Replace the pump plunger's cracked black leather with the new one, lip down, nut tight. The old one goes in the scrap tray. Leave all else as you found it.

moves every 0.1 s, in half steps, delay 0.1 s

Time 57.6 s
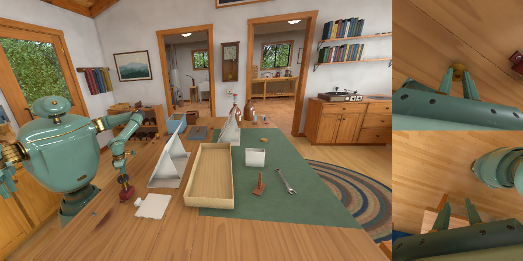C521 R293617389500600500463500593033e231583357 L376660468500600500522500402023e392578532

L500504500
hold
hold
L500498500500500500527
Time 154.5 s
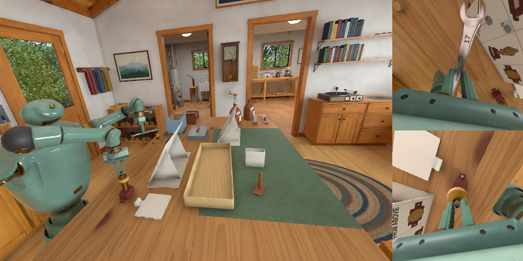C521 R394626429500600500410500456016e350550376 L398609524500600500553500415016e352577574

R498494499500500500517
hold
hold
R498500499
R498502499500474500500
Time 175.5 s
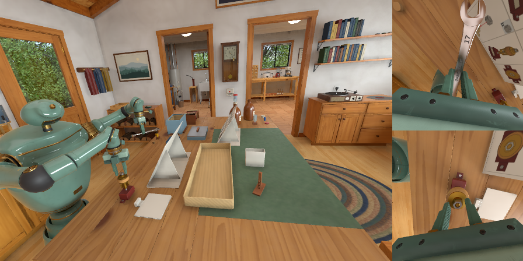C521 R394627428500600501589500545033e359588367 L397609524500600500553500415016e352577574

R500500500500386500500
R500500500499386497500
R498500499501386498500e500516504
R498500499500386500500e500500500
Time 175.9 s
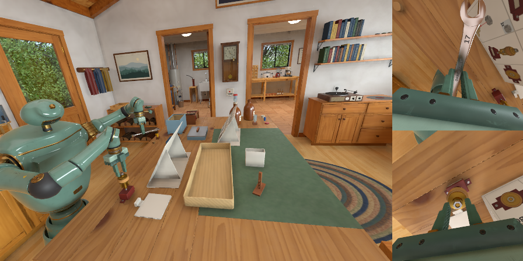C521 R394627429500600500521500598033e359595369 L397609524500600500553500415016e352577574

R498498499500386500500e500496500
R498498499500388500500e500498500
R498498499500406500500e500498500
R498500499500428500500e500500500
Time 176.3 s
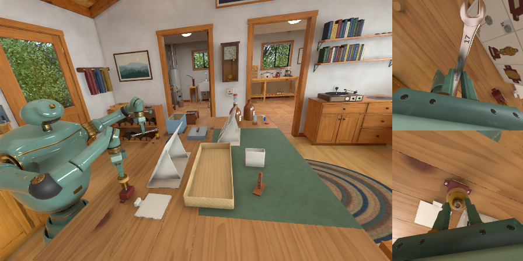C521 R394627428500600500440500580033e359594369 L397609524500600500553500415016e352577574

R500500500501452498500
R500498500500470500467e500500500
R497498501500486500500
hold
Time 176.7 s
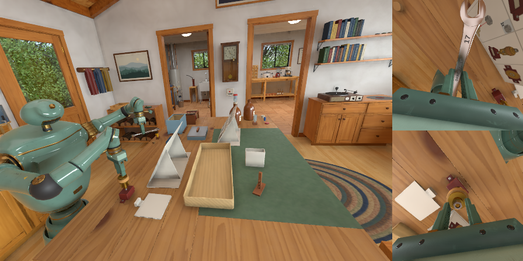C521 R394627428500600500417500556016e359594369 L397609524500600500553500415016e352577574

hold
R498498499500508500500
R498500499500548500500
R498500499500592500500
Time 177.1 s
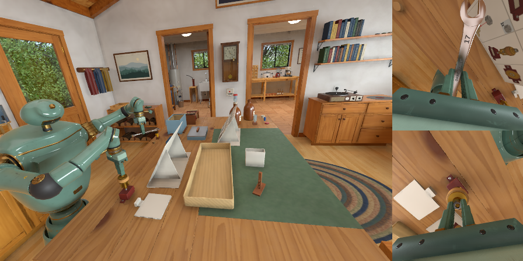C521 R394627428500600500422500562016e359593368 L397609524500600500553500415016e352577574

R498500499500610500500
R498500499500614500500
R498500499500614500500
R498500499498612499500
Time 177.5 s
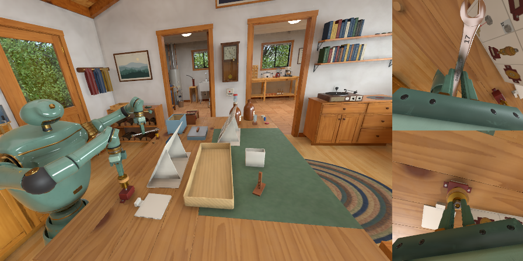C521 R394627428500600501493499600016e358583366 L397609524500600500553500415016e352577574

R498500499498612499500
R498500499499612502500
R499500497499612502500
R499500497499612502500
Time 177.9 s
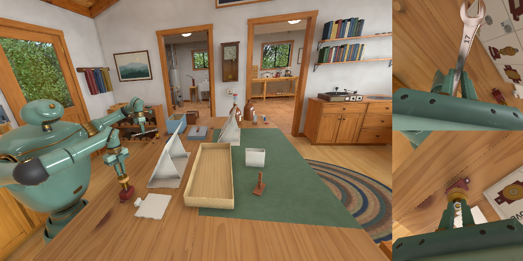C521 R394627429500600501572499569016e356573366 L397609524500600500553500415016e352577574

R499500497499612502500
R499500497497612501500
R499500497497612501500
R499500497499612502500
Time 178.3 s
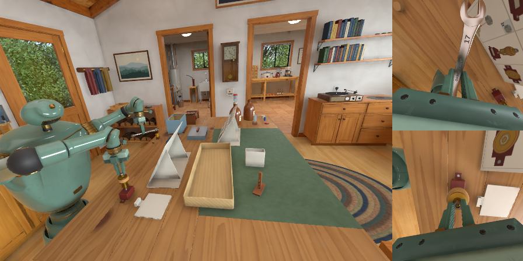C521 R394627429501600501600500490016e354564369 L397609524500600500553500415016e352577574

R497500497499612502500
R497500497499612502500
R497500497499612502500
R497500497499612502500e489472517
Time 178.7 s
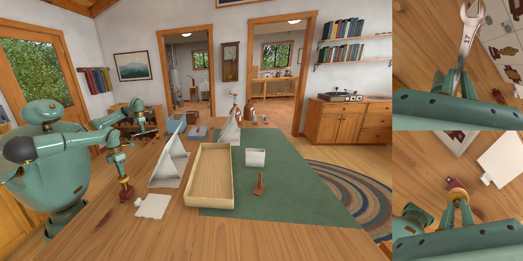C521 R394627429501600501557500418016e351555373 L397609524500600500553500415016e352577574

R497500497499612502500e495486509
R497500497499612502500e500498504
R496500499499604502500e502502501
R496500499499594502500e503504499
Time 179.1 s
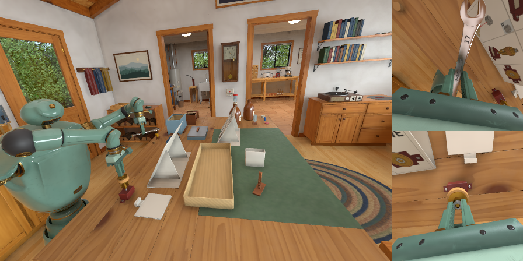C521 R394627429500600500475501403016e351553374 L397609524500600500553500415016e352577574

R496500499500576500500e503504499
R496500499500558500500
R498500499500534500500
hold
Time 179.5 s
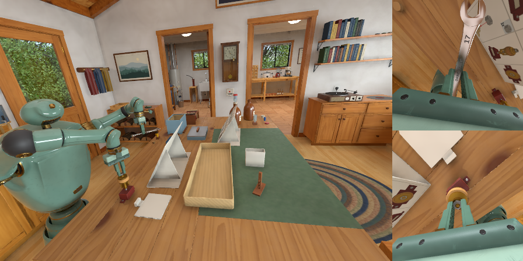C521 R394627429500600500431501427016e350552374 L397609524500600500553500415016e352577574

hold
R498500499500504500524
hold
hold
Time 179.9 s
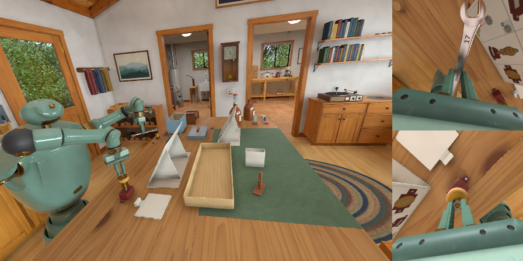C521 R394628428500600500430500429038e350552374 L397609524500600500553500415016e352577574

R498498499
R498494499500504500500 L496498494
R501470498500514500500e498498495 L485502467500506500500
R509446493500526500540e493490495 L474508433500510500500
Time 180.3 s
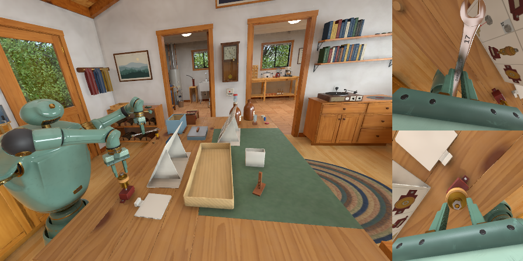C521 R394626428500600500427500431040e350552374 L397609522500600500552500415016e353576574

R533450476500544500540e496494499 L466512408500514500500
R553464460500560500540e506506502 L459512397498516499500
R570478451500572500530 L459514393498516499500
R575482447500576500500e514518514 L458514390498516499500
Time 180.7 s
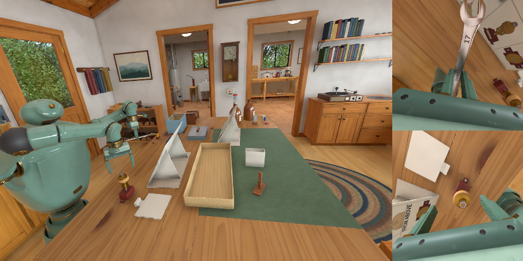C521 R403617422500600500407500463110e350552374 L389612502500600501543500410016e362572565

R567484452498566499500e515522516 L456514390497516501500
R551486461498552499500e514522514 L458514390497518501500
R527492480499528497500 L457512392498518499500
R508498495499508497500 L455514391498516499500
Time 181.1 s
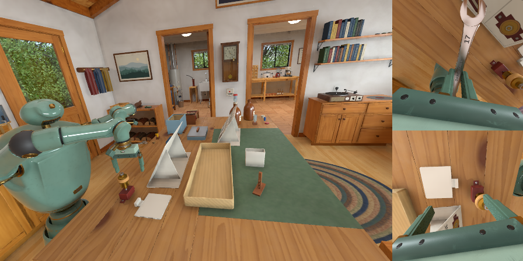C521 R416613412499600500400499509110e353556377 L380615478500600501531501405016e375568547

L455514391497516501500e546494395
L458512390497516501500e540500393
L458512390498516499500e531502383
L457514392498516499500e520502384
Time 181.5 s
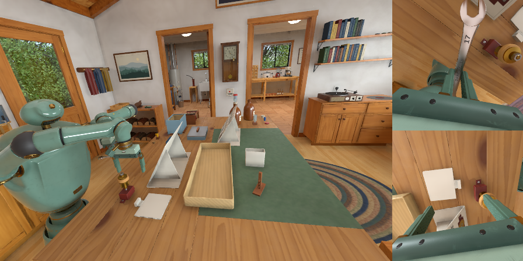C521 R417613412500600500400500510110e353556377 L370619455500600501519501402016e383567522

L455512391498516499500e511502386
L458512397498516499500
L467510413497514501500
L474508433497510501500
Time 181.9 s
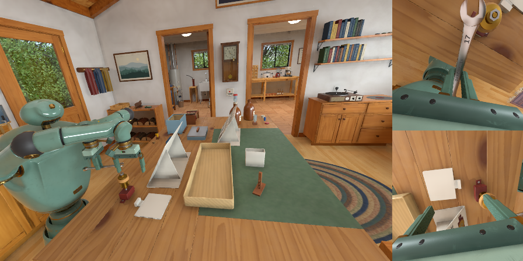C521 R417614412500600500400500510110e353556377 L361622432500600501507501400016e383567498

L484504462
hold
L500498500498500499500
hold
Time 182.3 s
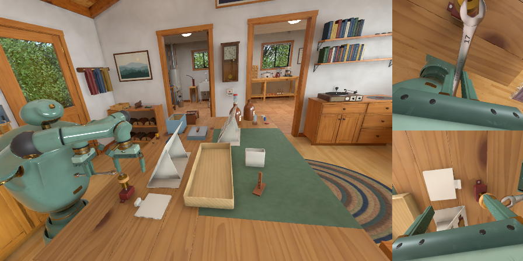C521 R417613412500600500400500510110e353556377 L358623425500600500503500400016e382568493

L500500500
L502510501
L507520505
L512520509498502499500e509526510
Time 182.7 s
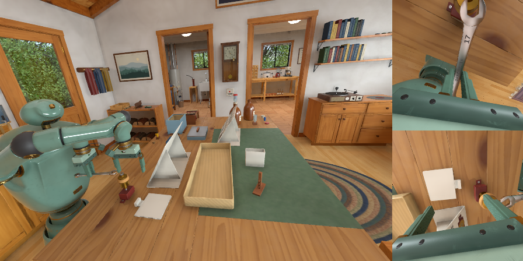C521 R416613412500600500400500510110e353556377 L359625425500600500503500400016e383570494

L518514509
L517506506501500498500
L515500506
L515498506
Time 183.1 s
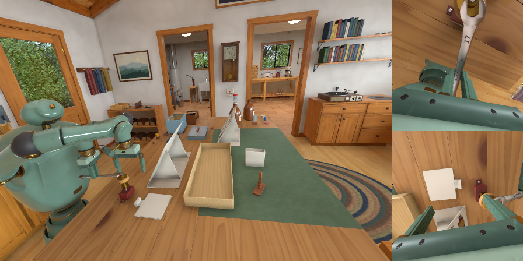C521 R417613412500600500400500510110e353556377 L362628427500600500503500400016e384573496

L513498505
L507498503
hold
hold
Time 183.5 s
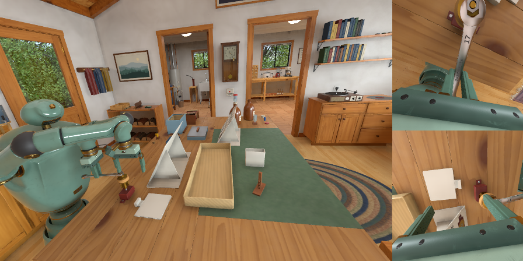C521 R417613412500600500400500510110e353556377 L365628428500600500503500400016e384573497

hold
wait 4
R474488471500472500500 L507498503
R450478441502440501500 L513498505
R434468420502422501500 L507496503
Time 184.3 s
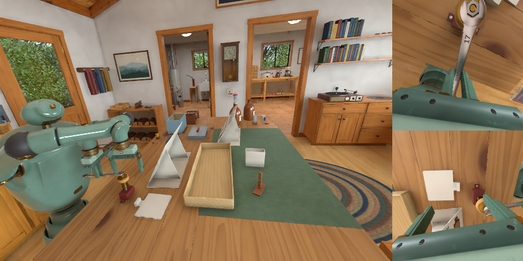C521 R411611406500600500401500487110e350555368 L366628428500600500502500400016e385573498

R426466412500412500500 L506498507501504498500
R423466409499408502500 L507498520501516498500
R425464410499408502500 L508498531501528498500
R426464412499410502500 L511498538501536498500
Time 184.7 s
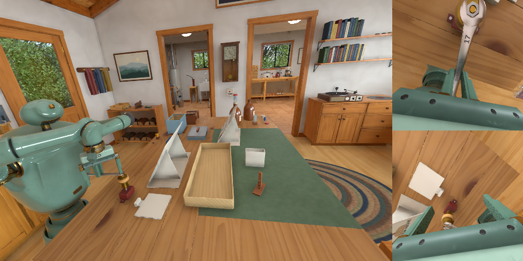C521 R394604386501600500431501427110e336556344 L366628431500600499491499400016e386575501

R427468415499414504500 L512498541501538498500e506522534
R438472426499426504500 L517498540501538496500e506524536
R453478442499442504500 L519498539501538496500
R473488469499466502500 L523498541501538496500
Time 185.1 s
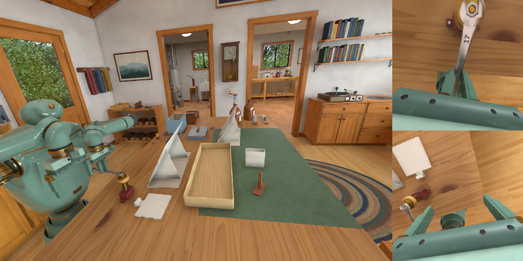C521 R380598370501600501481501402110e322560331 L367628439499600499464499407016e387580509

L526498540501538496500
L528498538501538496500
L531498537501538496500
L534498534502538494500
